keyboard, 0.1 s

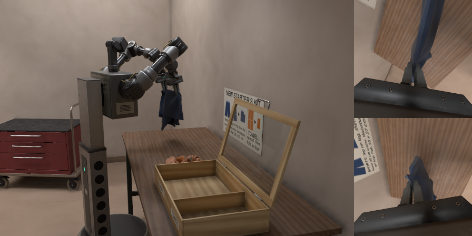R 2 321 2276, 21 97 11, -85 24 -47, 5. L -90 321 2442, 21 97 11, -85 24 -47, 7. Base. Camera 717, 0 22 98, 100 1 0

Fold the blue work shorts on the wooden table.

R> d5 f1 w15 i1 e1 l1 z2 L> d8 w16 e1 l1 x3
